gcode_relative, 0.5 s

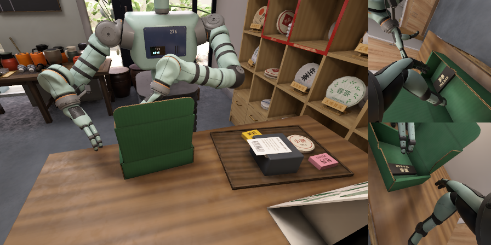R 447 -320 960, 0 0 -100, 87 50 0, 81, tips 13 -31 88, 18 111 89, 3 111 91. L 434 -122 973, 31 10 -95, -10 99 7, 78, tips 13 6 104, 18 -85 105, 3 -85 105. Base. Camera 980 -140 1336, -81 20 -55, 24 97 0

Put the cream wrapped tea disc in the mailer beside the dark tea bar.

T1 G91 G1 X0.0 Y0.4 Z0.1
T2 G91 G1 X-3.1 Y112.3 Z38.5 A-1.0 B1.2 C2.7 S80.6
T2 M100 (thumb) -1.5 13.1 -6.8
T2 M100 (index) 0.1 -12.5 -8.2
T2 M100 (middle) 0.0 -12.7 -7.2
